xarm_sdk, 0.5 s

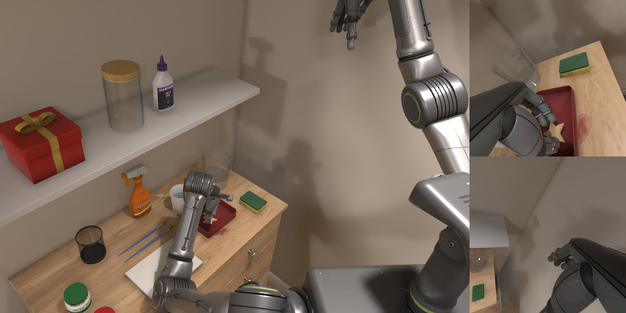R 710 -13 1571, 0 0 -100, 100 0 0, 114, tips 18 -13 147, 25 124 148, 5 125 149, -15 125 145, -33 123 122. L 672 324 917, -9 2 -100, -96 26 9, 26, tips 17 -33 149, 29 -75 150, 8 -79 150, -12 -50 67, -26 -50 61. Camera -246 383 1885, 79 -11 -60, -8 -99 8
right.set_servo_cartesian([709.7, -12.6, 1571.2, -179.9, 0.1, 90.0])
right.set_gripper_position(850)
right.move_thumb(17.7, -12.7, 147.0)
right.move_index(25.1, 124.1, 148.4)
right.move_middle(4.7, 124.6, 149.1)
right.move_ring(-14.9, 125.1, 144.7)
right.move_little(-33.4, 122.9, 122.4)
left.set_servo_cartesian([671.9, 323.7, 916.6, 174.9, -0.1, -105.2])
left.set_gripper_position(197)
left.move_thumb(17.4, -32.6, 148.6)
left.move_index(28.7, -75.0, 149.6)
left.move_middle(7.9, -78.6, 149.7)
left.move_ring(-11.6, -50.3, 66.7)
left.move_little(-26.2, -49.7, 60.6)

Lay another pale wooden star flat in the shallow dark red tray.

right.set_servo_cartesian([709.7, -12.6, 1571.1, -179.9, 0.1, 90.0])
left.set_servo_cartesian([674.2, 324.7, 878.5, 174.9, -0.1, -105.2])
left.set_gripper_position(89)
left.move_thumb(19.4, -47.0, 145.3)
left.move_index(27.4, -68.8, 147.9)
left.move_middle(7.7, -71.1, 147.2)
left.move_ring(-11.7, -50.4, 66.3)
left.move_little(-25.4, -48.9, 61.5)
